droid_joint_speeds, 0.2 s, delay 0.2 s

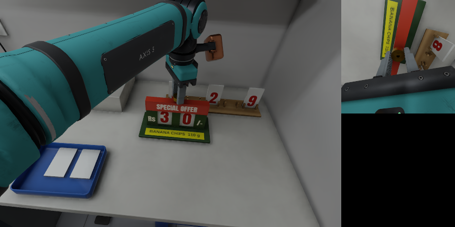R joints 15 -9 100 0 89 40, 545 -130 144, 0 0 -100, 82 57 0, 28. Camera 102 -206 497, 71 15 -69, 25 -97 4

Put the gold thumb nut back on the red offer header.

[0.00, 0.00, 0.00, 0.00, 0.00, 2.03, 0.83]
